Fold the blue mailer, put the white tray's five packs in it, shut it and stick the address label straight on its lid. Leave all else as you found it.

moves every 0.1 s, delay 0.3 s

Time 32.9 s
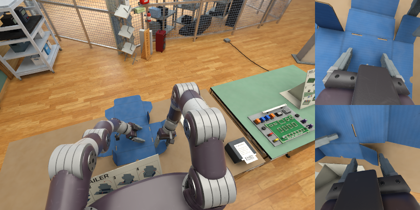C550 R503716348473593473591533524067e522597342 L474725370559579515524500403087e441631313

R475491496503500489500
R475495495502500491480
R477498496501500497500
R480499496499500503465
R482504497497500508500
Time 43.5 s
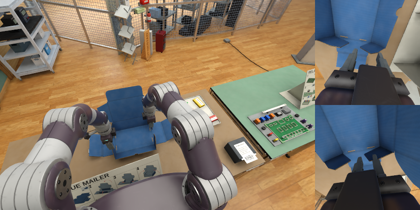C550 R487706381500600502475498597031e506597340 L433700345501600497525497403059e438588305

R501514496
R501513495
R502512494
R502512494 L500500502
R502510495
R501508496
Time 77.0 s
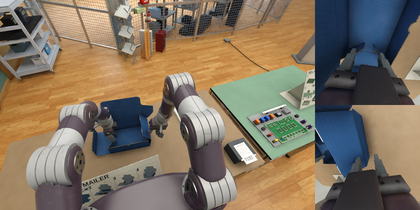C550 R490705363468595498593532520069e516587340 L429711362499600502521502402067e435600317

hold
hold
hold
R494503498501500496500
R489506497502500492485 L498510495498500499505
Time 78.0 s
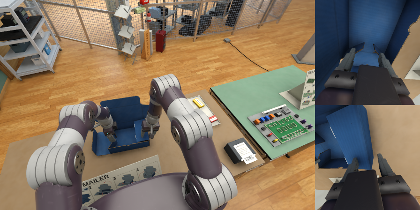C550 R482710361484599496597516521052e502590340 L429711362500600501521501402076e435600318

R500519499502500495488
R503519500
R505518500500500499490
R505513500500500500468
R503509500 L500507495499500500500
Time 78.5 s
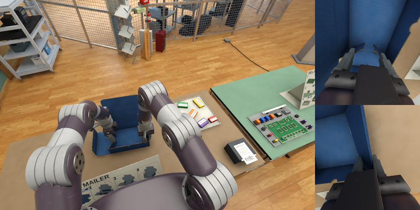C550 R481719361500600500598500521032e495598340 L429711362500600501521501402076e435600317

R500506500
L500507496
hold
hold
hold
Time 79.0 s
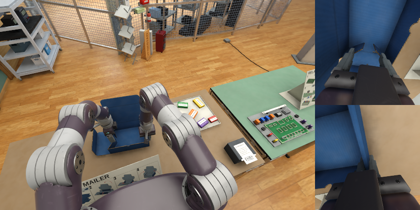C550 R483721361499600500598501521013e496600341 L429711362500600501521501402077e435600318

hold
hold
hold
hold
hold
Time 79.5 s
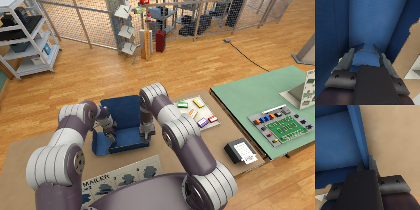C550 R483721361500600500598500521013e496600341 L429711362500600501521501402076e435600318

hold
hold
hold
hold
L500497496
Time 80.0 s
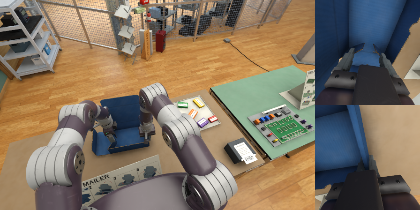C550 R483721361500600500598500521012e496600341 L429711362500600501521501402076e435600318

L502488496498498499488
L508479501497489494500
L516476504495479489478
L523482508493473487500
L528490511493472486488
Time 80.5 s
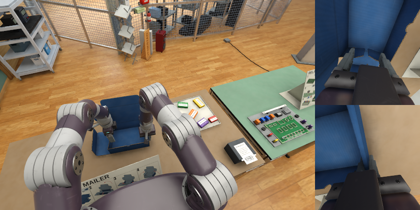C550 R483721361500600500598500521012e496600340 L431706361503600499527498404064e435596317

L531497513493472485500
L532498514493471485488
L532499514493471485500
L532499515493472486488
L532499515493472486500
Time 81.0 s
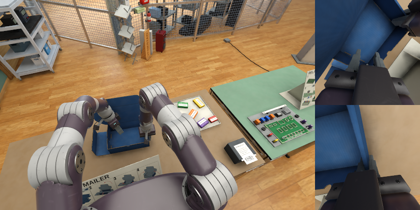C550 R483721361500600500598500521012e496599340 L445702367528596494566476429029e435600319

L533498515493471485491
L533498516494471485500
L533500517494472486494
L533503515495478489500
L534506513497484492500
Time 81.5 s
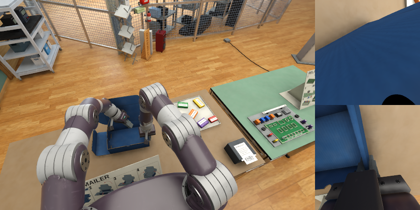C550 R483721361500600500598500521012e496600340 L463701375554584505583449477000e437606321

L532509510499491495500
L527512507
L517514504
L506516501
L501511500
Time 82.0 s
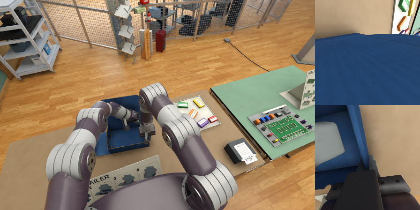C550 R483721361500600500598500521012e496600340 L478705380560579512580440495000e444613322

hold
hold
hold
R499505499500500500509 L501506500
L501509500
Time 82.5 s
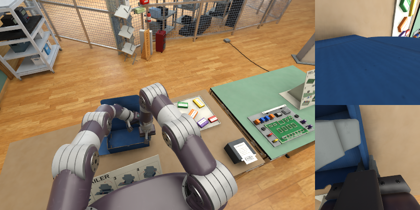C550 R483721361500600500598500521012e496600341 L479709381560579513580440495000e444617323

R499504500500500500509 L500511500
L501513499
L501514499
L501515499
L501516499
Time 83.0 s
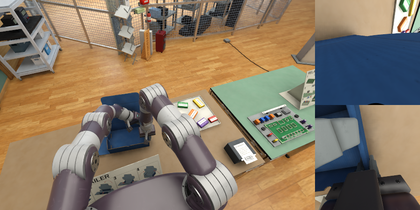C550 R483722362500600501598500520014e496601341 L479709382561578513579439495000e444618323

hold
L501517499
L501518499
L501519499
hold
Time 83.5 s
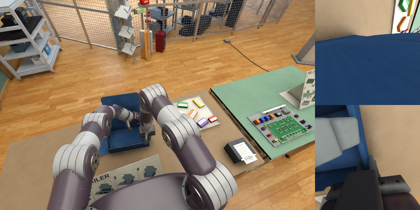C550 R483722362500600501598500520014e496601342 L479709382562577513578438494000e444619324

R500501502 L500501502500500500510
L500501502500500500505
hold
L500501498500500502497
L501500497500500501504
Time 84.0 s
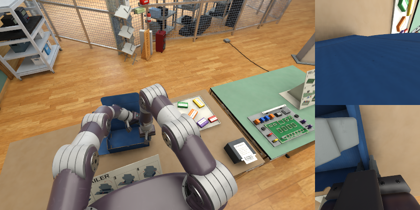C551 R483722361500600500598500520014e496601340 L479709381563576513577437494011e443619322

hold
L501503499
L500506499
L500510499
L500513499
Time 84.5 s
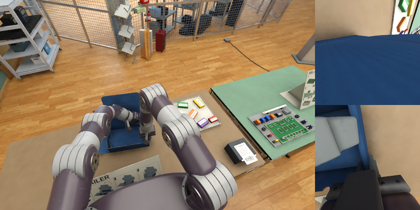C551 R483723361500600500598500520014e496601340 L479709381563577512578437494000e444619322

L500513498
L501513498
hold
L503512498
L504512498
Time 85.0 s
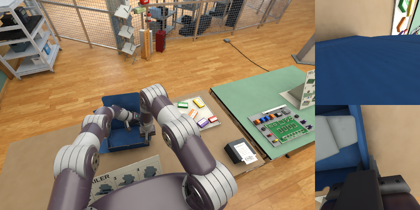C550 R483723361500600500598500520014e496601341 L478711382564576513577436494001e443622323

L504512498
R500499500500500499509
L504511497
R500499500500499500500 L502503499
R500499499501499500509 L501501498
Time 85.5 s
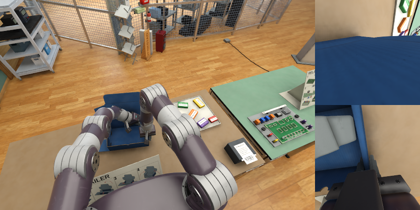C550 R484723361500600500598500520015e496601340 L478714382563576513577437494000e443624322

L501500498
hold
hold
hold
hold
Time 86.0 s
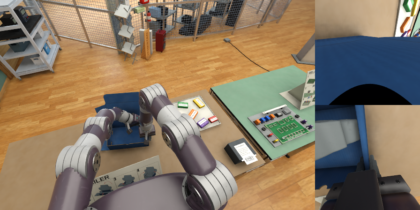C551 R483723361500600501598500520015e496601340 L479715381563577513578438494000e443624321

L500502499
L500504499
L501506498
L501505498
L501505498
L500505499
hold
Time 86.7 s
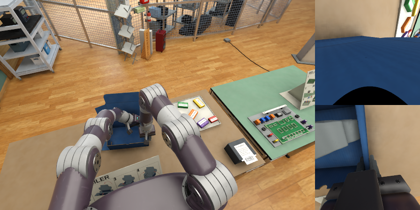C551 R483723361500600501598500520015e496601339 L479717381563577513578438494000e444627321

hold
hold
hold
L501499498
L501498497
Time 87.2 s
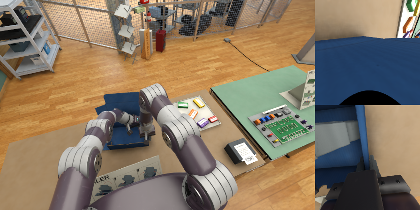C551 R483723361500600501598500520015e496601339 L479719381563577513578438494000e443628321

L500498495
L500498496
hold
hold
L500501499
L500503499
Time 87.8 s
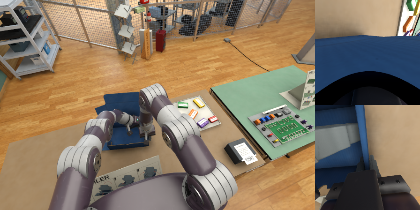C551 R483723361500600501598500520015e496601339 L479719380563577513578438494000e443627321

L501505499
L501504499
L500505498
L500505498
hold
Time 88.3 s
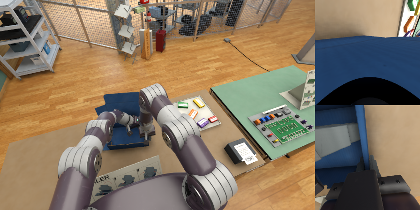C551 R483723361500600501598500520015e496601340 L479720380563577513578438494000e444629321

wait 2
L501501498
L501503498
L500505498
L500505499
L500504499
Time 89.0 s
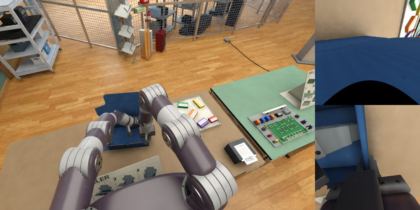C551 R483723361500600501598500520015e496601340 L479722380563577513578438494000e444632321

L501504499
L500502499
hold
hold
hold
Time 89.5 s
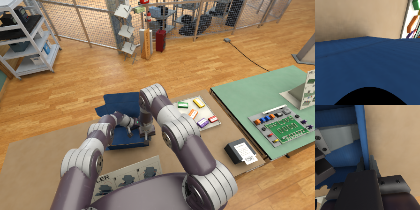C551 R483723361500600501598500520015e496601340 L479725380563577513578438494000e443635320

R500500498500500500490 L494490495
L488480492
L486472492500500501500
R500500499500499500494 L488469492
R500499499500499500494 L490465494499500502500
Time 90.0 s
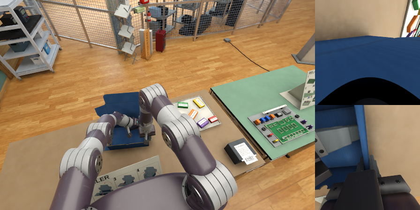C551 R483723360500600501598500520013e496601339 L476722379563577513578438494000e442629320

R501499499500500500494 L494465496499499502500
L503471499499500502500
L513481501499500502500
L520491504
L522498504
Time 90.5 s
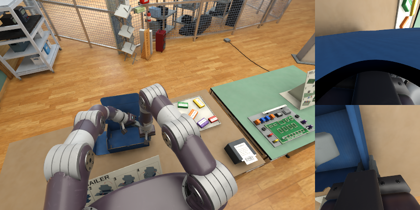C551 R484723360500600501598500520013e496601340 L473706377560579513580440495000e441611320

L515501502
hold
hold
hold
hold
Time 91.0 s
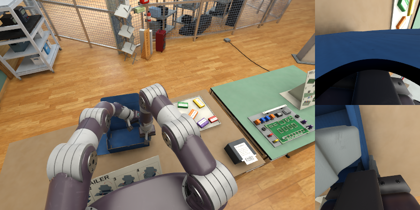C551 R483723360500600501598500520012e496601339 L480704379559580513581441496000e445610321

hold
R501499499
R502499498
hold
hold
hold
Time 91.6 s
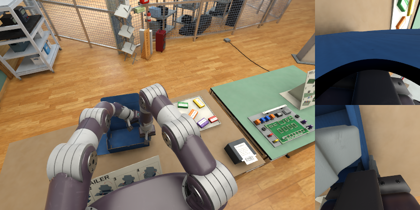C551 R484723360500600501598500520012e496600339 L480704379559580513580441496000e445610321

R500499500500500500509 L502504502500501499500
L504509504
L503511502500501499500
L501508501
R500499498500500500509 L500507499
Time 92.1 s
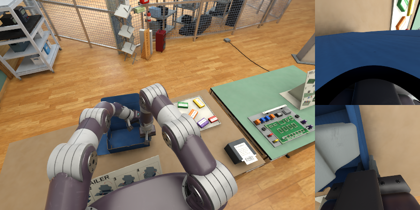C551 R484722360500600500598500520013e496601340 L481705380560579512580440495000e446614322

L500507499
L500508499
L501509499
L501509499
L501510499
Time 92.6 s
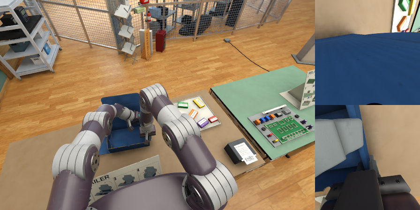C550 R484723361500600501598500520014e496601341 L481708381561578512579439494000e445617322

L501511499
L501512499
hold
L501513499
hold
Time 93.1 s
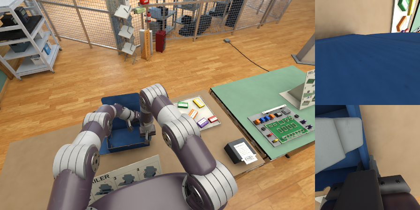C550 R484722362500600501598500520014e496601341 L481708382562578512579439494000e445618323

hold
hold
hold
hold
hold
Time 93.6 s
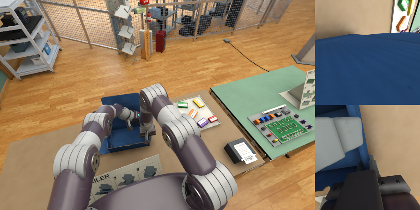C550 R484722362500600501598500520014e496601341 L481708382562577512578438494000e445619323

hold
hold
hold
hold
hold
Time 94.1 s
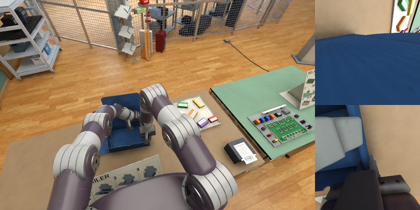C550 R484722362500600501598500520014e496601341 L481708382562577512578438494000e445619323

hold
hold
L501513499500499502500
hold
R500500500500500500509
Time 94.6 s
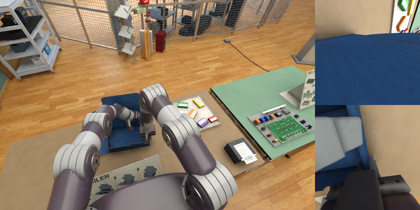C550 R484722362500600501598500520014e496601341 L481709382562578512578438494000e445619323

hold
hold
hold
hold
hold
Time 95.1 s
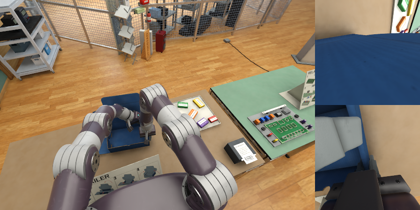C550 R484722362500600501598500520014e496601341 L480709382562577513578438494000e445619323

hold
hold
hold
L502513499
hold
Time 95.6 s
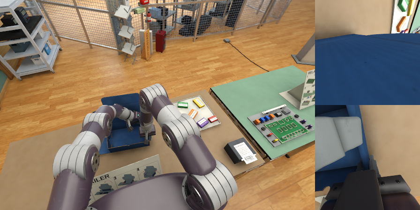C550 R484722362500600501598500520014e496601341 L480709382562577513578438494000e445619323

L502514499
L502514499
L502514499
L502514499
hold
L502515499
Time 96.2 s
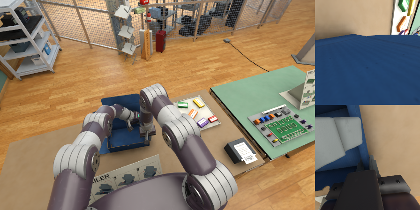C550 R484722362500600501598500520014e496601342 L480709382562577512578438494000e445619323

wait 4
R500500500500500500490 L501506498
L501497497
L501488496
R502500500 L499479495500500501508
R509500501500499500500 L489479491500499501500
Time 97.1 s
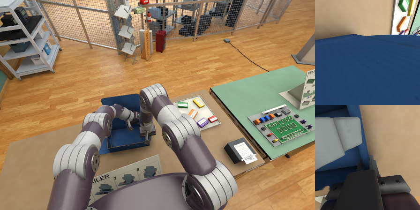C551 R484722361500600501598500520013e496600340 L480709381561578512579439495000e445617322

R517500505500498500500 L480484488499497500508
R527500512500496500500 L477488485499496500500
R535500517500495500500 L477489483499496500512
R542500520500495500500 L481489479498495500500
R545500521500495499500 L485490475498495499513
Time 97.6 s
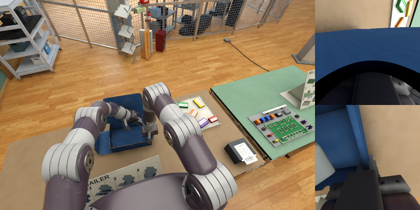C551 R490722364500600501597500524013e502600343 L474701376560578514579439498014e442605320

R546500521500495499500 L487491472498494499500
R545500521500495500500 L486492472497493499515
R540500519500496500500 L483493473497493499500
R534500516501497499500 L479494474497493499515
R525500512501498499500 L474497476497492499500
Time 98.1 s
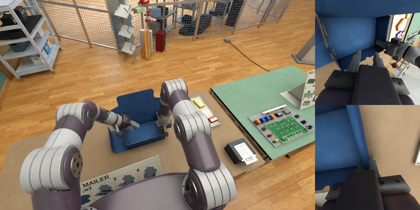C551 R513722375499600500594501534013e519601349 L465696364559578519578438509054e436594313

R516500508501498500500 L470499479498492499514
R508501504 L468500481498492500500
R502502501 L468502481497493500511
R500503499 L473510483497493499500
L481519487498494499500
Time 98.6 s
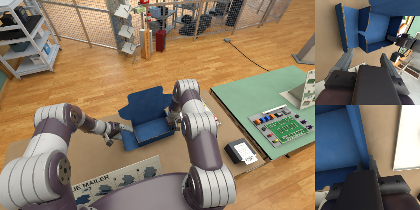C551 R524722381500600500592500538013e528603351 L451694353557578524575438522083e427588306

L495527495
L508530501
L515528505
L516524506
L511514504
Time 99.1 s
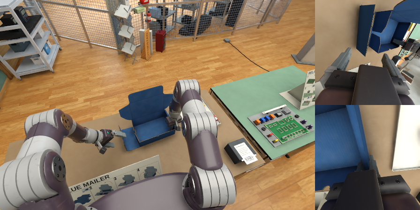C551 R525722382500600500592500538013e529603351 L445705349557578526572438529094e422597307

hold
hold
hold
hold
R499503499500500500500
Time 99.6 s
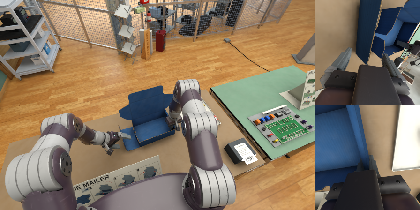C551 R525722382500600500592500538013e529603351 L449711351556578526573438529094e425603309

L500500501
hold
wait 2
R500502499500500501500 L506506502
R500501499499500503500 L512513505
R500500499499500504500 L514516506
